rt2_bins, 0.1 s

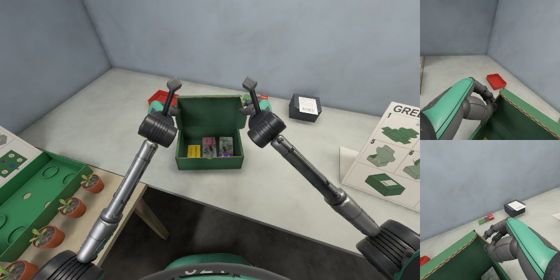R 548 -141 201, 66 41 -63, 55 -84 2, 0, tips 17 42 124, 30 59 127, 4 53 124, -11 43 56, -22 41 51. L 553 85 200, 63 -44 -65, -59 -80 -3, 0, tips 21 -42 124, 22 -58 126, 8 -55 124, -10 -43 56, -22 -42 51. Base. Head -3 46. Camera 108 -4 575, 64 -4 -76, -5 -100 0

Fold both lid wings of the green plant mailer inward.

0 128 128 128 128 128 128 255 128 128 128 128 128 128 128 128 128 128 128 128 128 128 128 128 127 128 128 128 128 255 128 128 128 128 128 128 128 128 128 128 128 128 128 128 128 128 128 128 128 128
